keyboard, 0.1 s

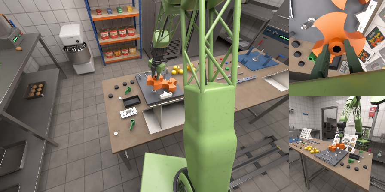R 82 599 675, 0 100 0, 75 0 -66, 33. Base. Camera 772, 0 77 64, 100 0 0

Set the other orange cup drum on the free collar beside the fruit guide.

> f5 x32
